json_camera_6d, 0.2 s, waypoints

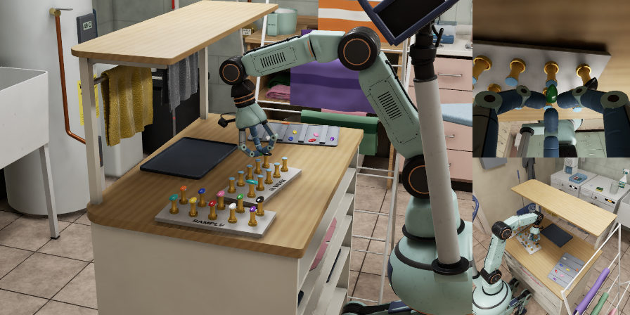R 73 -10 1911, 30 93 22, 77 -37 51, 13, tips 0 -16 133, 14 8 133, -10 6 131. Base. Camera 1600, 0 -93 -36
{"arm": {"position": [0.073, -0.010, 1.911], "rotation": [-0.555, -0.015, 0.832, 0.775, -0.373, 0.510], "gripper": 0.013, "thumb": [0.000, -0.016, 0.133], "index": [0.014, 0.008, 0.133], "middle": [-0.010, 0.006, 0.131]}, "base": [0.000, 0.000, 0.000]}

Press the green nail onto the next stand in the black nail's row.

{"arm": {"position": [0.073, 0.000, 1.915], "rotation": [-0.563, -0.012, 0.826, 0.769, -0.375, 0.519], "gripper": 0.010, "thumb": [0.000, -0.013, 0.131], "index": [0.012, 0.005, 0.131], "middle": [-0.011, 0.006, 0.131]}, "base": [0.000, 0.000, 0.000]}
